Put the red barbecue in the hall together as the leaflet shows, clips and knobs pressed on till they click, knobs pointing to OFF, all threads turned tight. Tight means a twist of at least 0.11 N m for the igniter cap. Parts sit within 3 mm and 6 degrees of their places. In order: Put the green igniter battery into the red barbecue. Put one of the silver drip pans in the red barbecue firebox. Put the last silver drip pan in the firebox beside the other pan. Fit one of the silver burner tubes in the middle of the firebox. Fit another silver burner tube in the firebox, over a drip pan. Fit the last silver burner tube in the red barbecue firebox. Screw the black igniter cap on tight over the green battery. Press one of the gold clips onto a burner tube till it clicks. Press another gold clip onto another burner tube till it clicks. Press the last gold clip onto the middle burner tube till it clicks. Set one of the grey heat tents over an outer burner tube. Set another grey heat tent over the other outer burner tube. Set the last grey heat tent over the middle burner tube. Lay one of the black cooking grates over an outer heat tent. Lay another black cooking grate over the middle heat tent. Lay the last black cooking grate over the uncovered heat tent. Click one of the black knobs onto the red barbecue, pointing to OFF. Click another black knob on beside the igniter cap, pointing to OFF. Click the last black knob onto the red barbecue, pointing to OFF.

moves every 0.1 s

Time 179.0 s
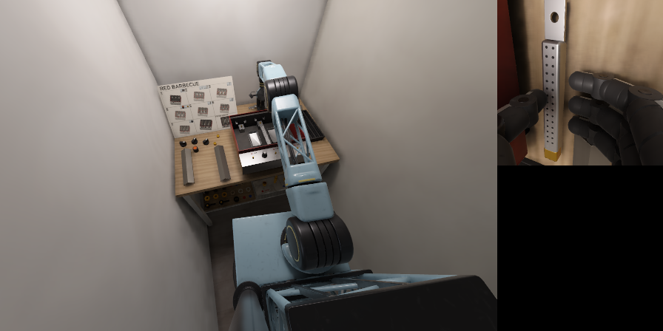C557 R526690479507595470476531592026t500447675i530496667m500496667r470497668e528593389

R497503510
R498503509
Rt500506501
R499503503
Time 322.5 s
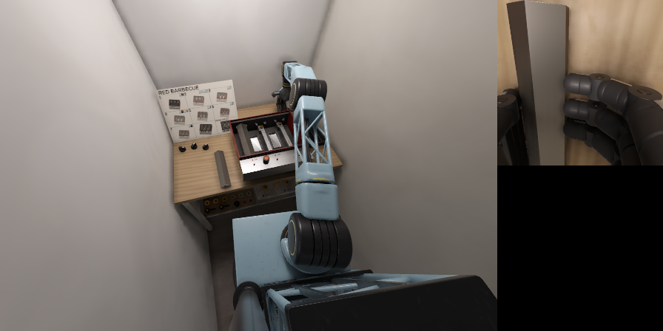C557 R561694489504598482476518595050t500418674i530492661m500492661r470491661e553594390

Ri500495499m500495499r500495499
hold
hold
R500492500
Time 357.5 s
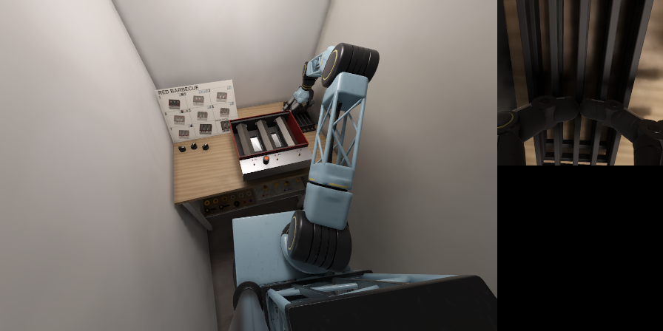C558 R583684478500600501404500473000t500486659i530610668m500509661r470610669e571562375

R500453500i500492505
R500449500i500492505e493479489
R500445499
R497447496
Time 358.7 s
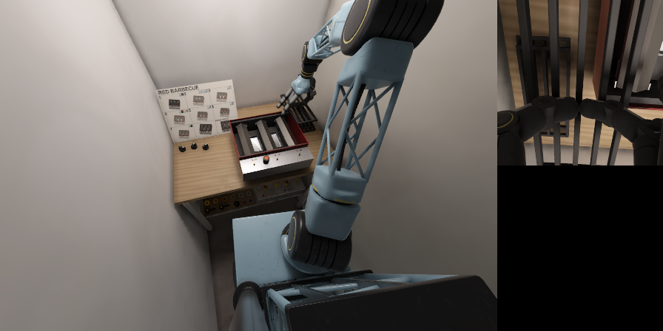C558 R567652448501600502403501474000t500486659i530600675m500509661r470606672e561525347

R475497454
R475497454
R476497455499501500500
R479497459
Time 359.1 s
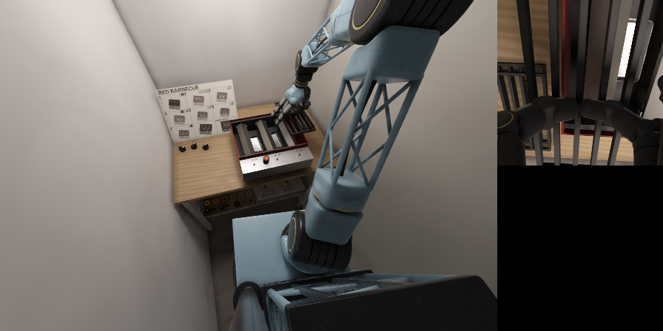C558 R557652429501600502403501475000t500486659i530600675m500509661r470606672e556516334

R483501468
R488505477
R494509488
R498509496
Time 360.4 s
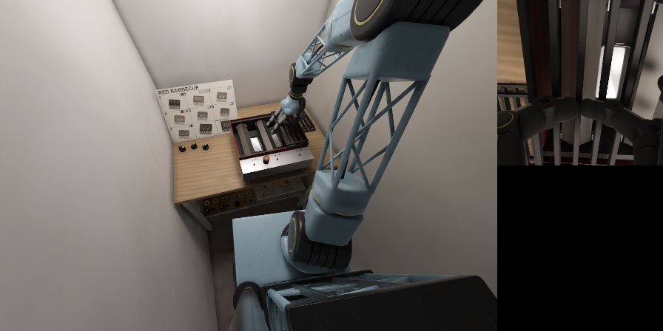C558 R552658419501600501403501476000t500486659i530600675m500509661r470606672e554513330

R500503500
R500503499
R500503499
R500504499
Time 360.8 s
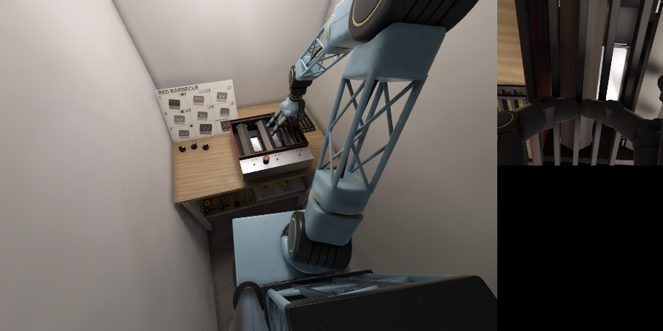C558 R552660419501600501403501476000t500486659i530600675m500509661r470606672e554514331

R500503500
R500503500
R500502500
R500502499
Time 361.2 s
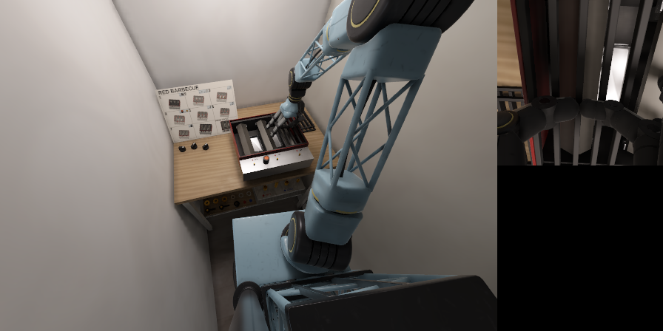C558 R552662419501600501403501476000t500486659i530600675m500509661r470606672e554515333

R500497500
hold
R500497500
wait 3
R500500499t500512491m500481487
Rt500504497m500493496r500501500
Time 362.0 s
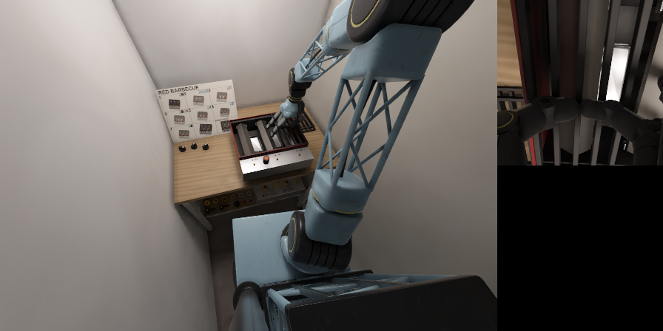C558 R552662419501600501403501476000t500486659i530600675m500509661r470606672e555515333

Rt500499500m500500501
Rm500501500
Rt500499500m500502500r500500501
R500500500t500498500r500498502
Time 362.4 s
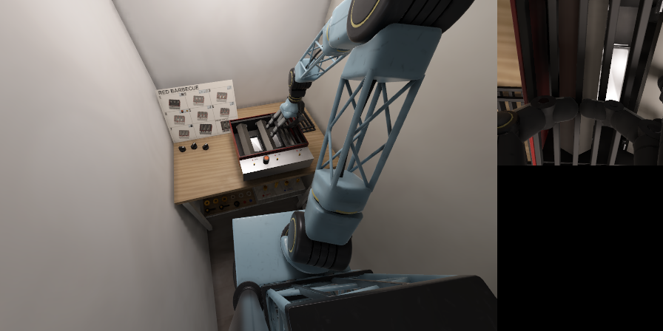C557 R552662419501600501403501476001t500485659i530600675m500510661r470606671e554515333

Rt500497500i500505497m500504500r500503498
Rt500494500i500511493m500507500r500508494
Rt500496499i500514491m500507499r500510493
Ri500515490m500506499r500511492
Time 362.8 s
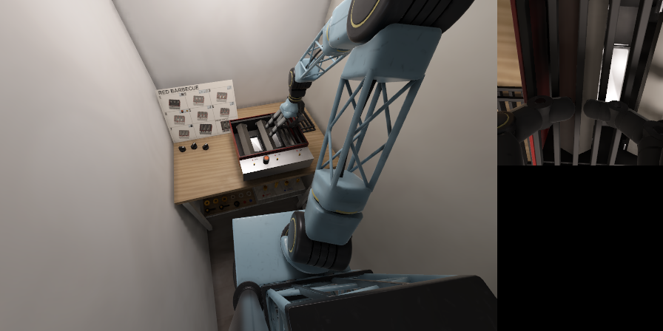C557 R552662419501600501403501476010t500481658i530609669m500515660r470612667e555515333

Ri500514490m500505500r500511491
Ri500510492r500509493
R500499500
R500492500i500503497r500505496
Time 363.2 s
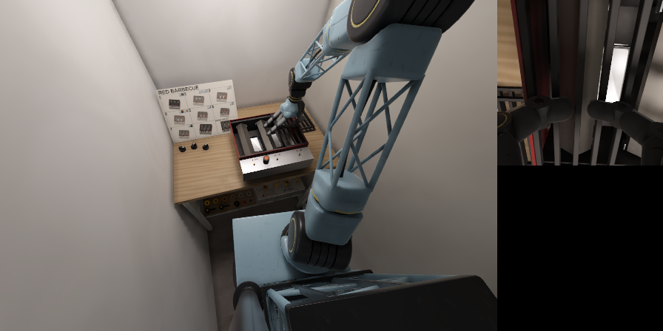C557 R552662419501600501403501476015t500480658i530623659m500519660r470622660e555515333

R501484502i500502498
R506478512i500502498m500499500
R513478524i500504496m500498500r500501499
R522486541
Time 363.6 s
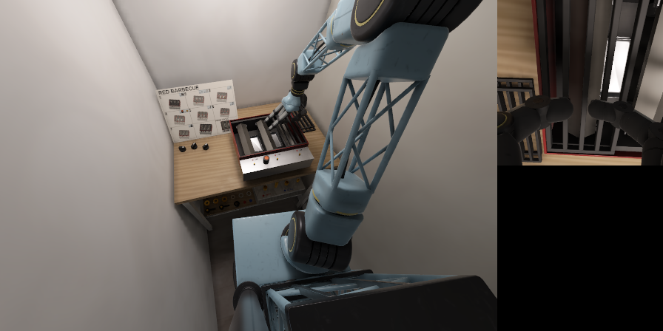C557 R554654424501600501403501476015t500480658i530622659m500519660r470623659e555514332

R528495551
R531500557500499500500t500501500m500499500
R531501558
R530501557
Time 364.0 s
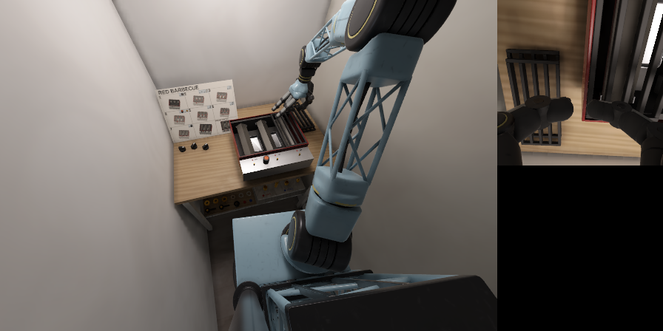C558 R566653445500600500403500475014t500480658i530622659m500517660r470623659e562525346

R530504557
R530510556
R528519553501499500500
R523534544
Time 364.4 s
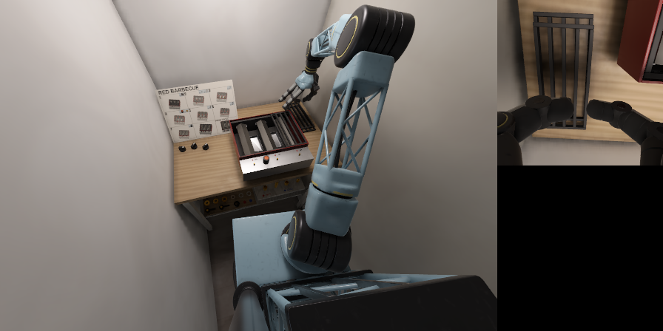C557 R578656468500600500403500474013t500481658i530622659m500517660r470623659e568542362

R517547533
R509553517
R503552506
R500542500
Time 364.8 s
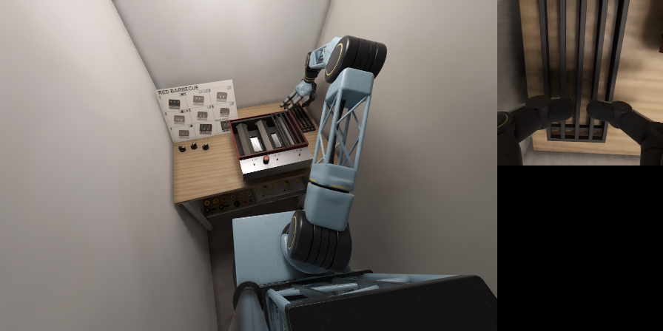C558 R583676477500600500403500474013t500481658i530622659m500517660r470623659e572559373

R499530499
R499515499
hold
R500500500
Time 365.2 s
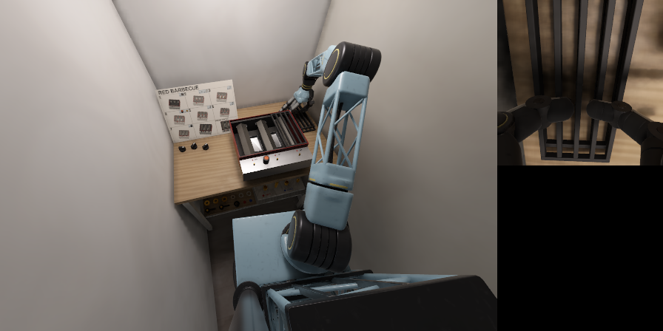C558 R583684477500600501403500474013t500481658i530622659m500517660r470623659e572562375

hold
R500501500t500498500m500502500
R500507500
R500514500
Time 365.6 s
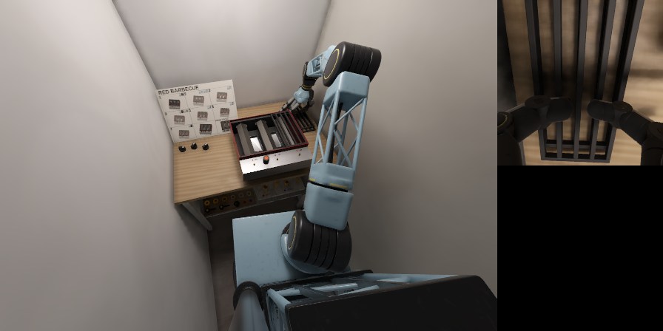C557 R583685477500600501403501474015t500480658i530622659m500518660r470623659e572562375

R501516500
R500512499
R500506499
Rt500499501m500501501
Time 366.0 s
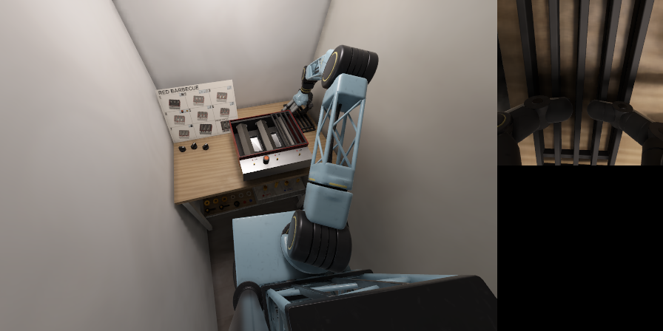C557 R583690477500600501403501474015t500480657i530622659m500518659r470623659e572564376

hold
Rt500498502m500502502
Rt500501502i500503497m500500502
Rt500504501m500497501
hold
Rt500504501i500503497m500496501
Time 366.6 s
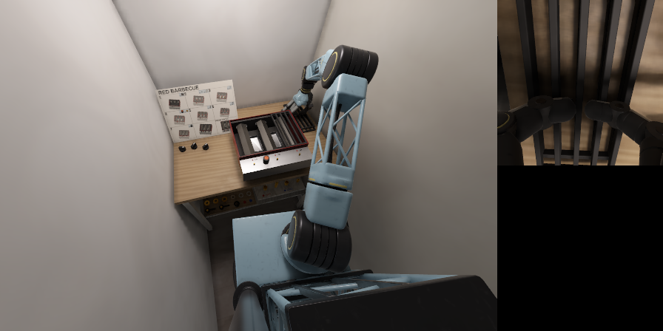C557 R583690477500600501403501474008t500484657i530621660m500515659r470623659e572564376

Rt500503501m500497501
Rt500503501m500497501
Rt500503501m500497501
Rt500498501m500497501
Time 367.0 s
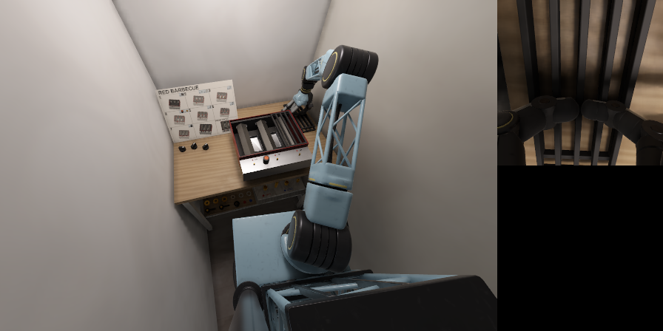C557 R583690477501600501403501474001t500487657i530621661m500511659r470623659e572564376

Rm500500501
Rt500504497i500502498m500493496r500499500
Rt500511494i500499501m500485491r500496503
Rt500515491i500495504m500478485r500493506
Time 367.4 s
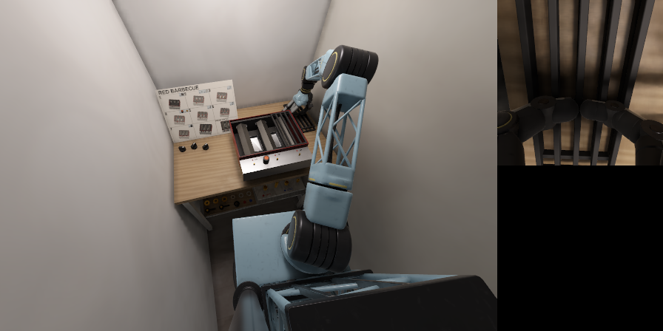C557 R583690477500600501403501474001t500486657i530619662m500510659r470617664e572564376

R500502500i500493505r500494505
R500496500t500515491i500492506m500477485r500495504
R500488500i500492505r500495503
R500476500t500516490i500492505m500476484r500496503
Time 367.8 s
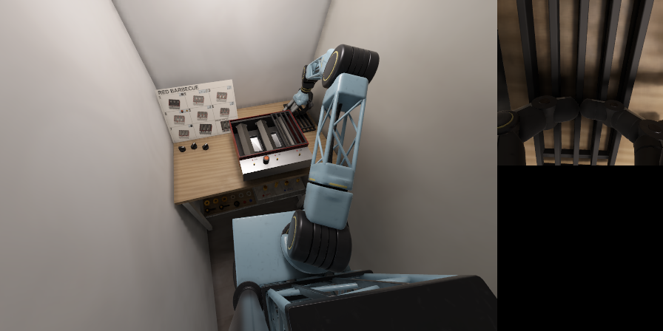C558 R583688477500600500403500474000t500486659i530609669m500510661r470610669e572564375

R500463500t500517489i500494504m500475482r500497502
R500451500t500518488i500493504r500495503e493478490
R500447500r500498501e493478489
R499444500i500497502r500498501
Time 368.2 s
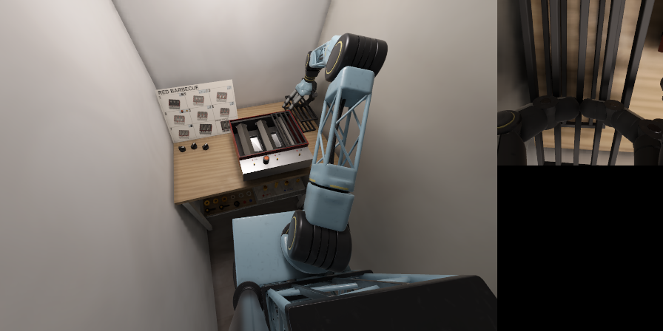C558 R583670477500600501403501474000t500487660i530601674m500510662r470606671e570556371

R498445497i500497501m500474480r500497502
R490452488
R479462478
R469477468i500497501r500499500
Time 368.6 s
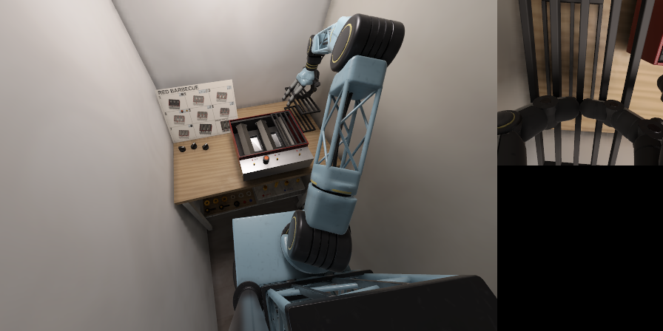C558 R578653471500600501403501474000t500487660i530599675m500510662r470603673e568544364

R465489463i500496502r500501499
R464496460r500500499
R464497460499501500500r500497501
R463496460
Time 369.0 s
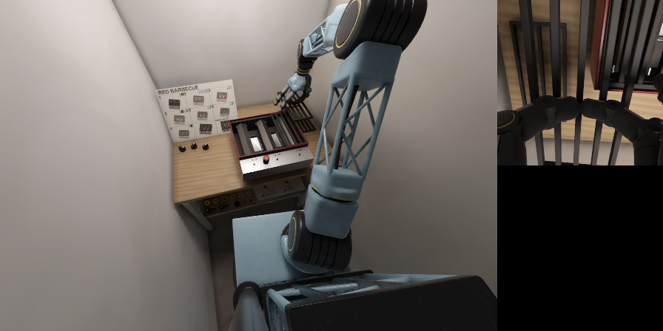C558 R563652455501600501403501475000t500487660i530595676m500510662r470601673e561531353

R463497460r500494503
R464496460
R464496460
R463496460r500497501
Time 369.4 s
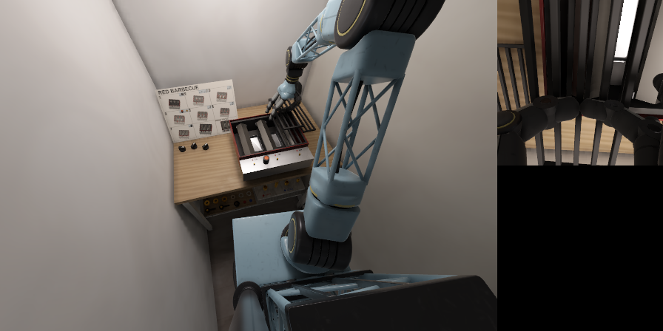C558 R548652439501600501403501475000t500487660i530595676m500510662r470596676e554521342

R463497460
R464497461499501500500
R465497461
R466497462
